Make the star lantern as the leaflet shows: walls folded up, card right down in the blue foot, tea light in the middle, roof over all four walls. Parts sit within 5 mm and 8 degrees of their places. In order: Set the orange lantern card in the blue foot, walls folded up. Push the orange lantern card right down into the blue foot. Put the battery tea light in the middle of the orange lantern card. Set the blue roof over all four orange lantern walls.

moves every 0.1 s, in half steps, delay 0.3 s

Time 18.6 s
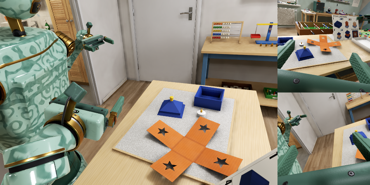C529 R473552348521507597595520478110e413602296 L453556484564507424423509436110e368601507

hold
B500502498
B499506492
L499500502 B497511485
B496517477
R498498501 B495523469
B494529462
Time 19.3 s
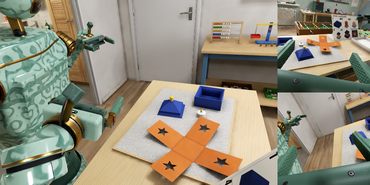C529 R472552348523507597595521476110e410602298 L455556485563507422422509438110e370601509

B493535455
B492539449
B491543442
B491547438
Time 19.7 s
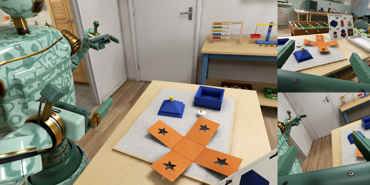C529 R464552350533507594592520466110e398602307 L461556488554507416416509447110e380601521

B491550435
B491553431
B490554429
B490555428
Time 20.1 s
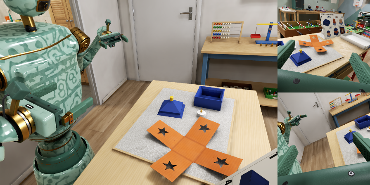C529 R452552355549507587584520450110e379602324 L473556491538507408408509462110e399601538

B490556427
B490555428
B490555428
B491551433
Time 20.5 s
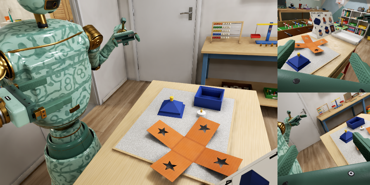C529 R439552363566507575572520434110e362602348 L488556492519507402402509482110e425601553

B491549436
B491546439
B491543443
B492539449
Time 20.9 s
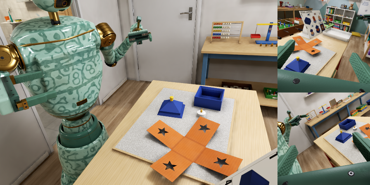C529 R429552374580507560558520421110e349602374 L502556490499507400400509502110e453601562

B493535455
B494529463
B495524469
B496517476
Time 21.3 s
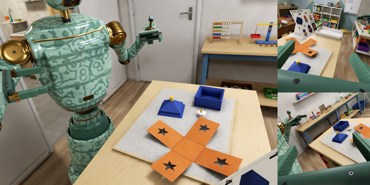C529 R423552382587507549546520414110e345602391 L512556487485507401402509515110e470601565

B498511484
B499506493
hold
hold
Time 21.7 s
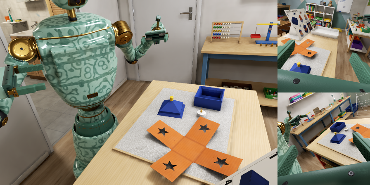C529 R420552388591507541539520410110e342602405 L517556484477507403403509524110e485601566

hold
hold
hold
R500502500 L500502500
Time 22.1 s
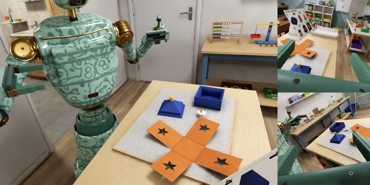C529 R420552388591507541539520410110e343602406 L518556484476507403403509524110e486601566

R501514498e474500497 L502514501e506522487
R501532498502500501500e454506494 L502530499e506542477
R501548498e450518495 L501544496502500501500e502552478
R501556498e459524499 L501552496e493550481
R500552500e467528499 L500552500e488548482
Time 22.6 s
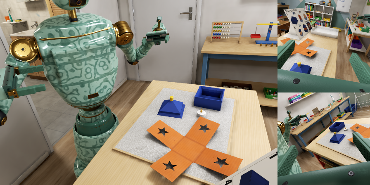C529 R420555387591507541538521410110e338602405 L518559484477507403403509524110e486606564

R498546499e476530498 L499546502e490544485
R498540499e481530495 L498542501e493540488
R499540502e481530495 L498540501e492538490
R499538504e481528495 L498538501e493540488
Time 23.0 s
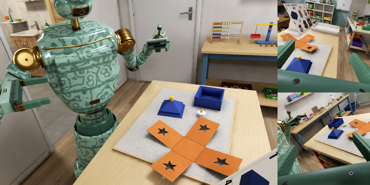C529 R420566387591507541539521410110e331608405 L518570484477508403403509524110e484616560

R497528503e482524491 L499530502498500499500e499538489
R497514503e484512490 L499516504e504528493
R499502504498500499500e489500495
hold
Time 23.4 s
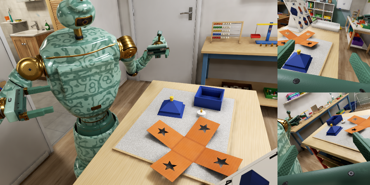C529 R420574387591507541538521410110e327613404 L518578484477508403403509524110e482624558

hold
hold
L518512472510500511494
L535522447521498522488
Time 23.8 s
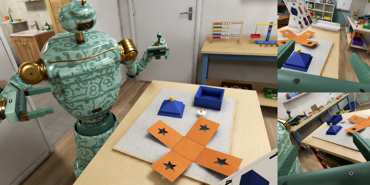C529 R420574388591508541539520410110e325613403 L518578485477507403403509524110e483625557

R500500500 L543526433526496526500
L541526432526494526495
L541526432527492524500
L543526433529492524494
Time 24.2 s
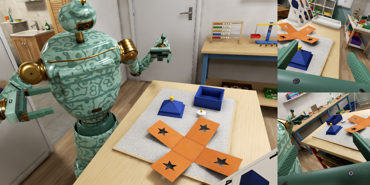C529 R420574388591508541539520410110e325613403 L522581477476514404403497524098e489623559

L543526433528494526500
L542528435528494526494
L542528435526494526500
L542526435526492526494
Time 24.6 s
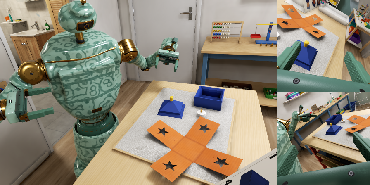C529 R420574388591508541539520410110e325613403 L532587461475530408405473517087e511612560

L542526435527492524500
L542524435529494524494
L542524435526494526500
L542524435526492526494
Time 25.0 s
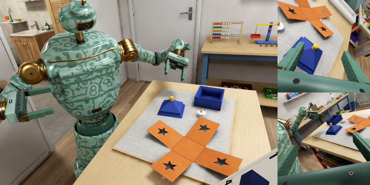C529 R420574388591508541538520410110e325613403 L540592447472542414411454506075e530601555

L542524437527492524500
L540524436527494524495
L540524436526494526500
L542522437526494526494
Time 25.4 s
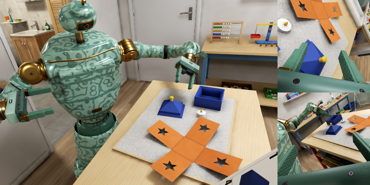C529 R420574388591508541538520410110e325613403 L549597433466553422421439493063e546586543

L543522439527494524500e539390403
L546522438527492524494e528412387
L544522437527492524500e520440381
L542518435527494524494
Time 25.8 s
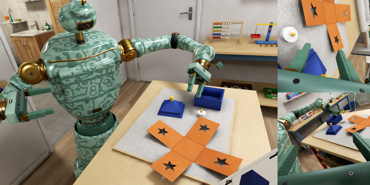C529 R420574388591508541539520410110e325613403 L557602420458560432434428478052e556563526

L540518436527494524500
L537518440523494523500
L522512458515496514500
hold
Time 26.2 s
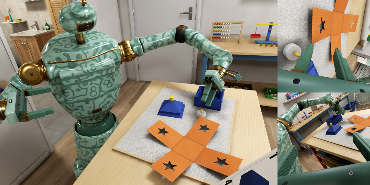C529 R420574388591508541538520410110e325614403 L565607407449564443449424460040e558554499

hold
L499498502
L500506500
L495534497499498502500
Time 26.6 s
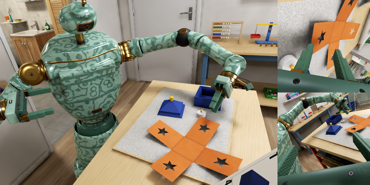C529 R420574388591508541539520410110e325614403 L568608401445564446455423455040e557555488

L486562492497498503500
L473560478
L467536468
L470514471
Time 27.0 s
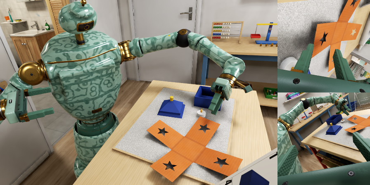C529 R420574388591508541539520410110e325614403 L566615400445563445456423455040e557558487

L480500480
L490478489
L494458492500498500478
L490446491
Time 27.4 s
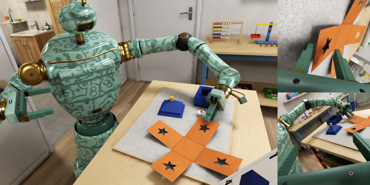C529 R420574388591508541539520410110e325614403 L561620395445563445456422455040e557560484

L487446488500500500468
L490452491
L495462497
L498478499
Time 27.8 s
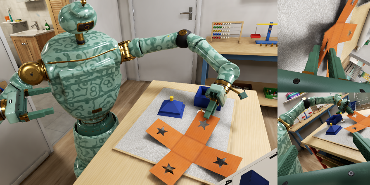C529 R420574388591508541539520410110e325614403 L559610392445563445456422455000e556555485

hold
hold
L503458505492500508500
L506416508484500514500
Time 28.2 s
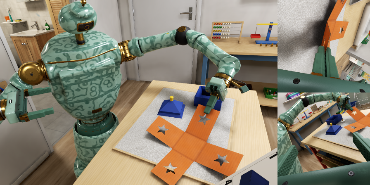C529 R420574388591508541539520410110e325614403 L558605392445563445456422455001e556552485

Re499500502 L508396510479500517500e504496530
L509400513480500520500
L515408523483498518500
L518418534486498513500
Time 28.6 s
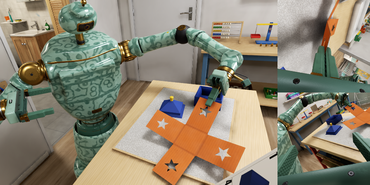C529 R420574388591508541539520410110e325614403 L559592393441553440463415462001e556551489

L522438547492496508500
L526460557495496505500
L528480564497494503500
L532494573497494503500
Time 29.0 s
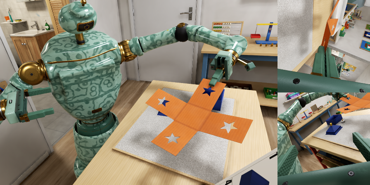C529 R420574388591507541539520410110e325614403 L563575400437541434472409470001e557550496

L539506587497494503500
L544518597497494503500
L542522596497492503500
L540524589498492501500
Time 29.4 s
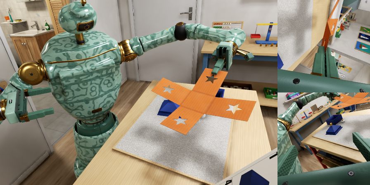C529 R420574388591507541539520410110e325614403 L571573415440538430475408471001e557553510

L539524587498494501500
L539526585499494504500
L537526585499494504500
L538524583498494501500
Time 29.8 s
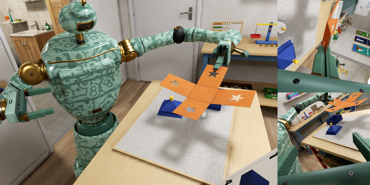C529 R420574388591508541539520410110e325614403 L580578434444536426478407472001e556561523

L537524585498494501500
L539524585498494501500
L539522585498494501500
L537522585497494503500
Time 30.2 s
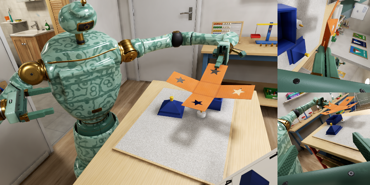C529 R420574388591508541539520410110e325614403 L589583451447533422482406472001e555568530

L537524585499494504500
L536522580499494502500
L524510550
L509502519
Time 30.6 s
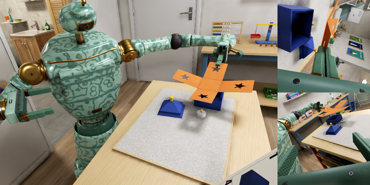C529 R420574388591508541539520410110e325614403 L597588469450530419485405474001e554570531

hold
L498498499500500500500
hold
hold
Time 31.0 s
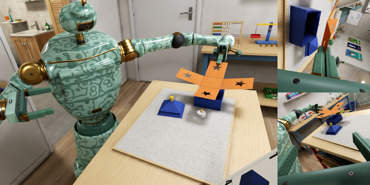C529 R420574388591508541539520410110e325614403 L600590475451530418486405474001e555568528

L490528497505498495500
L484554491512496493500e479540546
L485548488520496487500e482536543
L489526487529498483500
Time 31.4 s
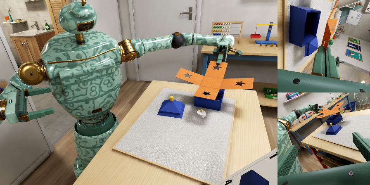C529 R420574387591508541539520410110e325614403 L600592475452532418485405472001e554570530

L492508485534500480500
L493496486534500480500
L493490486534500482500
L492488483534500482500
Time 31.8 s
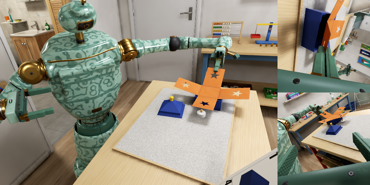C529 R420575388591508541539520410110e325613403 L597599472458551425475414455001e551575537

L489486480534502482500
L489486478532500482500
L489490478532500482500
L487494478534500482500
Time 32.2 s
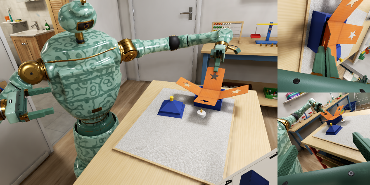C529 R420574388591508541539520410110e325613403 L595597468466573441465432436001e552573536

L487496478534502482500
L486500475534502482500
L486504475534500482500
L486510475532500482500
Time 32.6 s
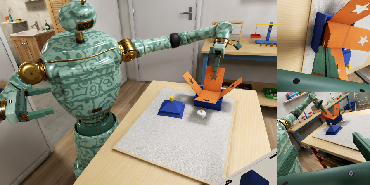C529 R420574388591508541539520410110e325613403 L593595464477589460457454422001e553568533

L487514478527500484500
L490518483522500487500
L493522488517500492500
L494520490512502495500
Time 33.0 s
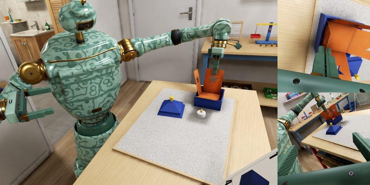C529 R420574388591508541539520410110e325613403 L590597459488597479453476415001e555563528

L497516497507502496500
hold
hold
L501506502502500501500
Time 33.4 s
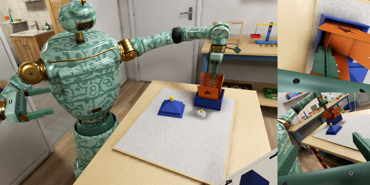C529 R420574388591508541539520410110e325613403 L588600456493599489452487413001e556560524

hold
hold
L503506505502500501517
hold
hold
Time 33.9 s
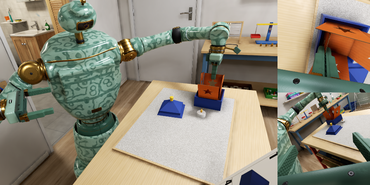C529 R420574388591507541539520410110e325613403 L588601456494599489452487413001e556560524

L498496499
L498490499500500500505
L493460494
L488430484498498501511e503478482
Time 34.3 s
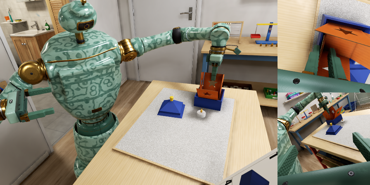C529 R420574388591508541539520410110e325613403 L588602456494599490452488413018e556560524

L475436460496498501500
L465468437496500501512
L459492421496500501500
L454502415497500503512
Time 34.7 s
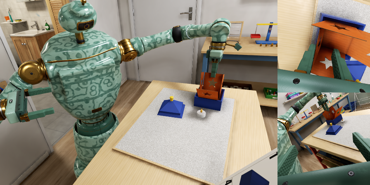C529 R420574388591508541539520410110e325613403 L586592454494599488453487413034e556556521

L454506411495500503500
L454506411496500501512
L454508411496500501500e502494438
L454506415495500503500
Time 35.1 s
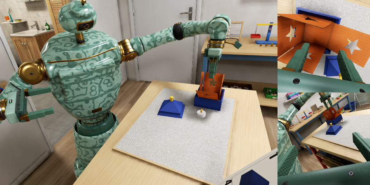C529 R420574388591508541539520410110e325613403 L579590440493599487453485413058e557552513

L471506447
L489500480
hold
L501498502498500499500
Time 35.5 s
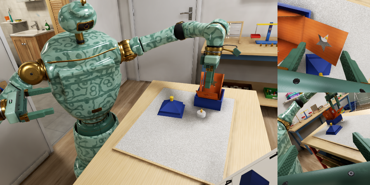C529 R420575387591508541539520410110e325614403 L568592420491598485453482414070e557549498

L500500500
hold
L499514502
L498540506
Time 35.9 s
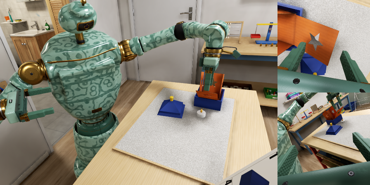C529 R420574388591508541539520410110e325614403 L567592419491598484453481414070e557549498

L505538518502500499500
L515502535507500496500
L523468546512500493480
L522460547515500492500
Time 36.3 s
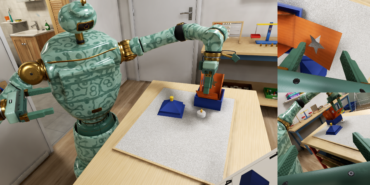C529 R420575388591508541539520410110e325614403 L568598420491598484453482414070e557551500

L522470547517500492461
L522482547516500494500
L519492538512500495500
L509496519
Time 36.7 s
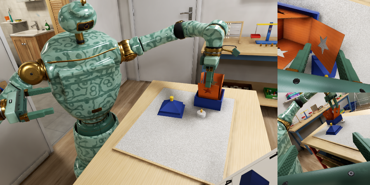C529 R420574388591508541539520410110e325614403 L573592430497600493452492412021e556547503

L503498505502500499500
hold
L498500501500500500486
L498498501500500500500
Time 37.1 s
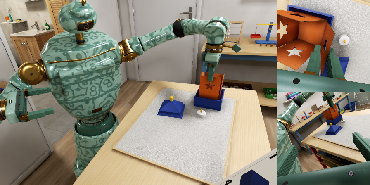C529 R420574388591508541539520410110e325614403 L575591434499600498452498412014e556546505

L499498502
hold
hold
hold
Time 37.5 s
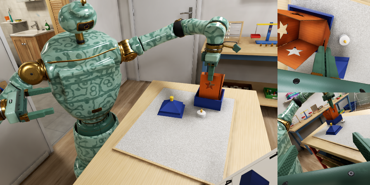C529 R420574388591508541539520410110e325614403 L575591434499600498452498412000e556546505

L500522500
L499544502
L499546502e507524506
L499532502500500500500e506520502
L499516502
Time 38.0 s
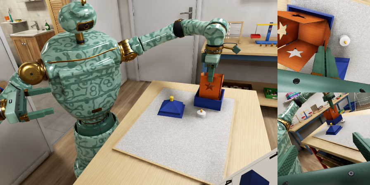C529 R420574388591508541539520410110e325614403 L575595434499600499452498412001e556548505

hold
hold
hold
L499504502
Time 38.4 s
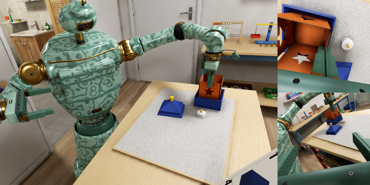C529 R420574388591508541539520410110e325614403 L575600435499600499452498412000e557551505

L499506502
hold
hold
L500506500500500500518
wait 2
L499498502
L499476502500500500503
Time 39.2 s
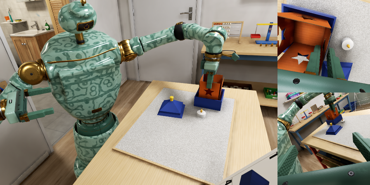C529 R420575388591508541539520410110e325614403 L575601434499600499452499412019e557551505

L499438498
L489418487
L475430470
L470466459500500500503
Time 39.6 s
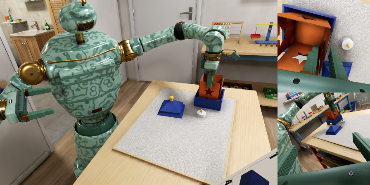C529 R420574388591508541539520410110e325614403 L575595434499600499452498412022e557548505

L470510459e501502467
L473552464e507522473
L474584466e511536474
L476600467e512544478
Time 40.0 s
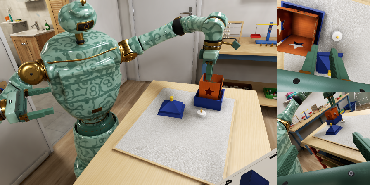C529 R420574388591508541539520410110e325613403 L570588427499600499452499412025e555543498

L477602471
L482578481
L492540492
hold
